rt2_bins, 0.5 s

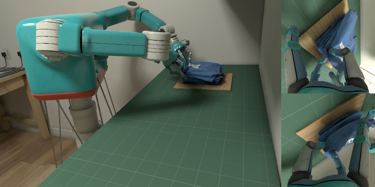R 496 76 76, 62 8 -78, 79 -6 61, 9, tips 0 -12 121, 89 0 115, 0 10 120, -86 0 116. L 546 202 81, 39 -48 -78, 87 -9 49, 8, tips 0 13 121, 88 0 115, 0 -9 120, -89 0 114. Base. Camera 305 -949 393, -2 93 -37, 99 -2 -11

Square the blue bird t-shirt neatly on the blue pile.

0 128 128 128 128 128 128 192 128 124 128 128 128 128 128 131 128 125 128 126 128 129 128 128 128 128 193 128 132 127 131 128 125 128 125 128 125 128 126 128 128 128
